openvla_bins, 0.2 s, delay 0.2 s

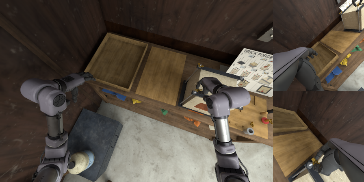R 355 -8 671, 0 33 94, -2 -94 33, 4, tips 15 33 125, 21 58 125, 5 45 63, -12 43 56, -28 40 51. L -271 -7 619, 0 36 93, -50 81 -32, 96, tips 15 25 117, 27 -118 116, 5 -119 117, -17 -119 114, -42 -113 95. Base. Head 0 68. Camera 934, 0 -37 -93

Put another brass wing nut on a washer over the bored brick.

128 128 129 128 128 128 0 128 128 128 128 128 128 128 128 128 128 128 128 128 128 128 128 128 128 128 128 128 255 128 128 128 128 128 128 128 128 128 128 128 128 128 128 128 128 128 128 128 128
